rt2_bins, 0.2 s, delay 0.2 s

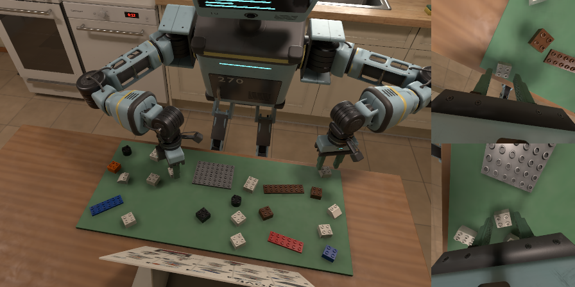R 456 -185 34, 0 0 -100, 84 55 0, 47. L 365 308 55, -1 1 -100, 28 -96 -1, 46. Base. Camera 1080 52 843, -68 -11 -72, -17 99 1

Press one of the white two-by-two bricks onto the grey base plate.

0 128 128 128 128 128 128 219 128 128 128 128 128 128 148 128 128 128
